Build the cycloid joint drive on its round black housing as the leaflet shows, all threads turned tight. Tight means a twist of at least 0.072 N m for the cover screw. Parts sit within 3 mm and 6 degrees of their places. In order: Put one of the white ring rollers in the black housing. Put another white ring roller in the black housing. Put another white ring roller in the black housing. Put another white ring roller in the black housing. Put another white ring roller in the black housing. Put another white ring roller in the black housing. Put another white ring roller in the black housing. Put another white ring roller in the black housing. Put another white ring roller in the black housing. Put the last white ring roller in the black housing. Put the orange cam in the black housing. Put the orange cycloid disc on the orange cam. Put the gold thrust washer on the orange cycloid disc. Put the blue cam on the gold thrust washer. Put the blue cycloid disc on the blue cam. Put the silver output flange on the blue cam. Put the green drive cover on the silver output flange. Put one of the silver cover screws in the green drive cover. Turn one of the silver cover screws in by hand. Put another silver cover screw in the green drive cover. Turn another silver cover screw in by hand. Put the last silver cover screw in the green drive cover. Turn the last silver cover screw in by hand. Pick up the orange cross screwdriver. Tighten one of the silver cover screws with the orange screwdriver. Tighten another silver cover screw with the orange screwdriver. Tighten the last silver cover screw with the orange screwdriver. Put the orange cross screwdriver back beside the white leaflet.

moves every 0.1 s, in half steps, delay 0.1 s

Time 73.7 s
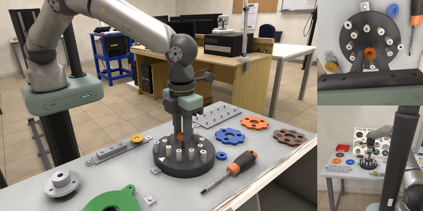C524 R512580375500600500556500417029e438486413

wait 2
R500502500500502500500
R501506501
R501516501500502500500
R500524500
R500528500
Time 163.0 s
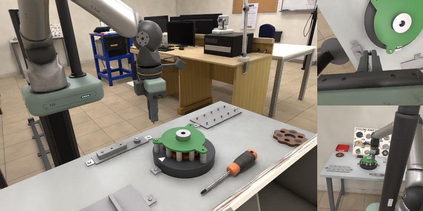C524 R494572388500600500543500410007e418468412

R554500510499418499500
R554502507499420499500
R553502509500420500500
R554500510500418500500
R554500510500418500500
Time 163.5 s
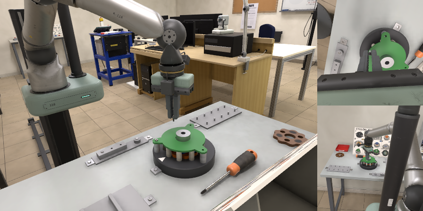C524 R510572391500600500596500473007e428481408

R553502509500420500500
R547506506500424500500
R531518505499450499500
R514526502500480497500
R504518501
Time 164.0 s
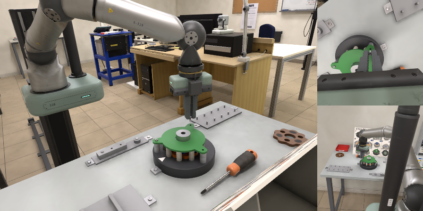C524 R520575393500600500596500526007e435491407

hold
R500500500
hold
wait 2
R499504501
R499506501
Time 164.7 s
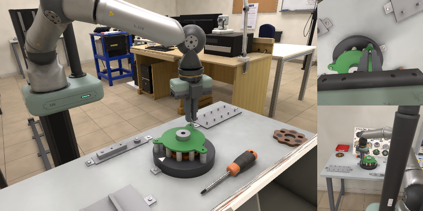C524 R520577393501600500596499526007e435491407

R499508501
R500510500
hold
R501502499
R501500499
